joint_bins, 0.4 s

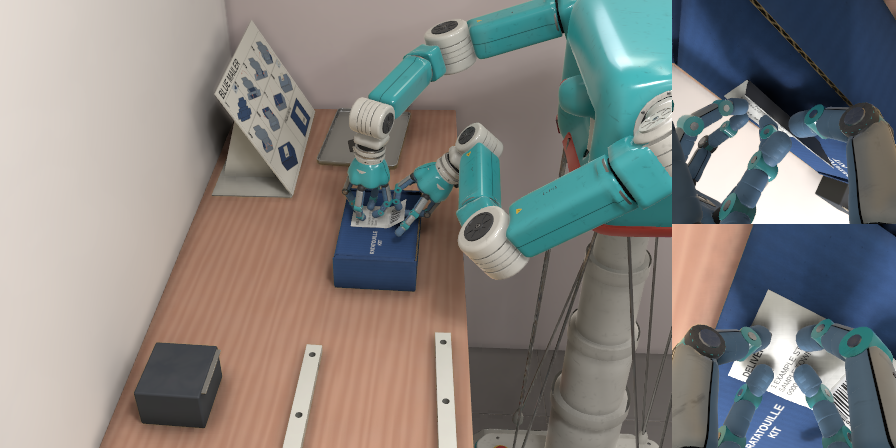R joints 70 20 -71 71 69 -82 -96, 504 -54 978, 7 0 -100, -93 35 -6, 27, tips 0 -21 123, 20 0 122, 0 19 122, -20 0 122. L joints 51 6 -73 95 5 -95 85, 437 -48 988, 71 -3 -71, -70 4 -71, 3, tips 0 14 118, 91 0 113, 0 -3 116, -90 0 112. Torso joints 599. Base. Camera 411 1330 1928, 9 -81 -58, -100 -8 -4

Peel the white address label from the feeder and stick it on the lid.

128 128 128 128 128 128 128 69 128 128 128 129 128 129 128 130 129 126 128 129 128 128 128 128 128 128 128 23 128 133 132 128 128 128 128 124 129 128 128 128 128 128 128 128
